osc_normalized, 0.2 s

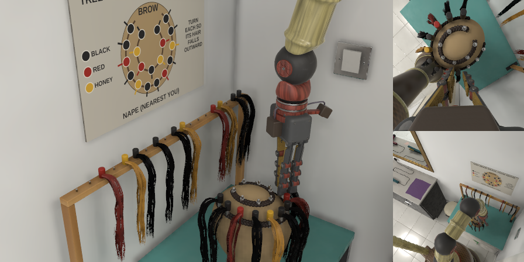R 489 12 985, 0 0 -100, 91 -42 0, 22. Base. Camera 15 746 1543, 64 -62 -45, -70 -72 0

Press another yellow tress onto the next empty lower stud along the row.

[-0.002, -0.003, 0.033, 0.000, 0.000, 0.000, 0.59, 0.000, 0.000, 0.000]
